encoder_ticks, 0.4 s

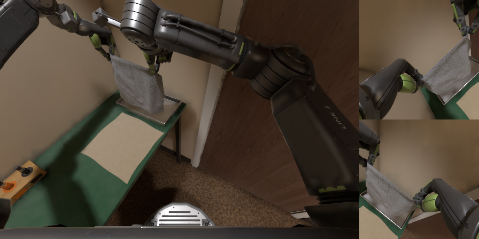R joints 94 1 -75 84 48 -99 93, 540 90 273, 13 15 -98, 96 -27 9, 0, tips 14 38 126, 24 50 126, 7 50 126, -10 42 56, -22 42 51. L joints 94 45 -75 66 99 -68 -23, 631 268 267, 7 -4 -100, -75 66 -8, 0, tips 14 -39 125, 24 -49 125, 6 -48 126, -10 -43 56, -22 -42 51. Torso joints 392. Base. Head 0 52. Camera 99 2 554, 61 0 -79, 0 -100 0
3114,2061,1193,3007,2596,917,3105,0,14,38,126,24,50,126,7,50,126,-10,42,56,-22,42,51,3115,2563,1197,2797,3176,1270,1792,0,14,-39,125,24,-49,125,6,-48,126,-10,-43,56,-22,-42,51,392,0,0,2048,2048,2639

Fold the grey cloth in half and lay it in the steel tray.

3145,2029,1161,2940,2633,905,3065,0,16,55,120,22,43,123,6,43,123,-11,42,57,-21,42,51,3116,2548,1197,2773,3178,1264,1785,0,16,-53,120,22,-43,123,5,-42,122,-10,-43,56,-21,-41,51,392,0,0,2048,2047,2638
